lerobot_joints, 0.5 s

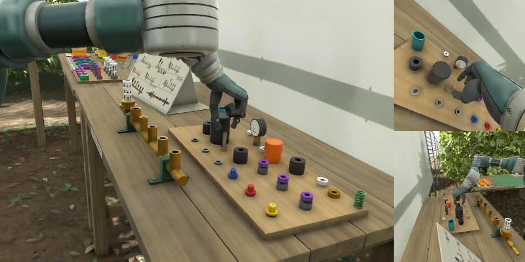R joints 101 47 -109 110 -124 68 -100, 577 -139 88, -1 0 -100, 99 -13 -1, 15, tips 15 26 124, 15 68 125, 7 44 74, -10 41 66, -21 39 59. Torso joints 662. Base. Camera 94 -815 369, 48 81 -34, 87 -49 4
{"j1.pos": 101.3, "j2.pos": 46.9, "j3.pos": -109.0, "j4.pos": 109.8, "j5.pos": -123.6, "j6.pos": 67.6, "j7.pos": -99.7, "grip.pos": 15, "thumb_x.pos": 15.4, "thumb_y.pos": 26.1, "thumb_z.pos": 124.4, "index_x.pos": 15.2, "index_y.pos": 68.0, "index_z.pos": 125.3, "middle_x.pos": 6.5, "middle_y.pos": 43.7, "middle_z.pos": 73.7, "ring_x.pos": -9.7, "ring_y.pos": 40.7, "ring_z.pos": 65.7, "little_x.pos": -21.1, "little_y.pos": 38.6, "little_z.pos": 59.3, "t1.pos": 662.0, "forward.pos": 0.0, "left.pos": 0.0, "turn_left.pos": 0.0}

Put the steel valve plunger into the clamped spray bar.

{"j1.pos": 98.1, "j2.pos": 46.5, "j3.pos": -110.1, "j4.pos": 109.2, "j5.pos": -127.5, "j6.pos": 65.8, "j7.pos": -97.6, "grip.pos": 3, "thumb_x.pos": 15.3, "thumb_y.pos": 33.7, "thumb_z.pos": 124.4, "index_x.pos": 16.3, "index_y.pos": 58.4, "index_z.pos": 125.5, "middle_x.pos": 6.5, "middle_y.pos": 43.8, "middle_z.pos": 73.9, "ring_x.pos": -9.8, "ring_y.pos": 40.8, "ring_z.pos": 65.6, "little_x.pos": -20.9, "little_y.pos": 38.8, "little_z.pos": 58.9, "t1.pos": 662.0, "forward.pos": 0.0, "left.pos": 0.0, "turn_left.pos": 0.0}
